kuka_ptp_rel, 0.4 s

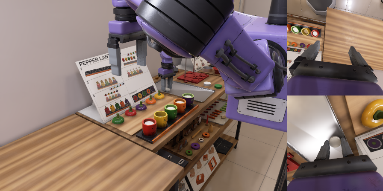R joints 106 44 39 77 -49 -65 61, 563 -363 823, 0 0 -100, 39 92 0, 38. L joints 162 61 44 120 -16 -115 78, 383 259 1153, 0 0 -100, 13 99 0, 94. Torso joints 758. Base. Camera 31 760 1341, 48 -77 -42, -86 -52 -2

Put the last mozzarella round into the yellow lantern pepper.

R: PTP_REL {A1 3.80, A2 0.96, A3 -0.65, A4 2.24, A5 1.04, A6 -2.63, A7 1.39}
R: GRIP(33.3)
L: PTP_REL {A1 0.10, A2 0.10, A3 -0.03, A4 0.10, A5 0.01, A6 -0.06, A7 0.06}
